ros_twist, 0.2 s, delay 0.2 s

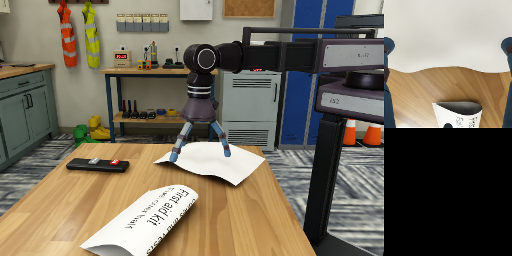R 652 -219 960, 5 1 -100, 26 97 3, 142, tips 0 -83 146, 72 41 146, -96 55 128. Camera 1148 289 1260, -65 -69 -31, -73 68 1

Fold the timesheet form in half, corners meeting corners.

twist: {linear: {x: 0.000, y: 0.000, z: -0.084}, angular: {x: 0.00, y: 0.00, z: 0.00}}
gripper: {position: 0.142}
thumb: {thumb_x: 0.000, thumb_y: 0.000, thumb_z: 0.000}
index: {index_x: 0.000, index_y: 0.000, index_z: 0.000}
middle: {middle_x: 0.000, middle_y: 0.000, middle_z: 0.000}
